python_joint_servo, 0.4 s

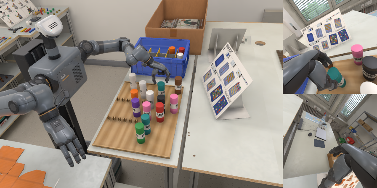R joints 77 119 -58 96 -85 78 -149, 482 -479 1228, -1 1 -100, 87 -49 -1, 96, tips 17 -13 122, 29 106 123, 6 107 125, -18 107 121. L joints 43 66 -37 124 44 -92 90, 586 228 1046, 8 -15 -99, -85 -52 0, 55, tips 17 -11 124, 27 -82 125, 6 -82 125, -13 -40 67. Torso joints 652. Camera 957 -864 1895, -33 70 -63, 93 36 -8
right.servo_j([1.346, 2.073, -1.007, 1.680, -1.492, 1.358, -2.608])
right.gripper.move(0.096)
right.move_thumb(0.017, -0.013, 0.122)
right.move_index(0.029, 0.106, 0.123)
right.move_middle(0.006, 0.107, 0.125)
right.move_ring(-0.018, 0.107, 0.121)
left.servo_j([0.744, 1.156, -0.641, 2.163, 0.773, -1.609, 1.564])
left.gripper.move(0.055)
left.move_thumb(0.017, -0.011, 0.124)
left.move_index(0.027, -0.082, 0.125)
left.move_middle(0.006, -0.082, 0.125)
left.move_ring(-0.013, -0.040, 0.067)
torso.move(0.652)

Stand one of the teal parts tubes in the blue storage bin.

right.servo_j([1.346, 2.074, -1.007, 1.681, -1.491, 1.358, -2.609])
left.servo_j([0.700, 1.145, -0.673, 2.157, 0.713, -1.565, 1.579])
left.move_index(0.027, -0.083, 0.125)
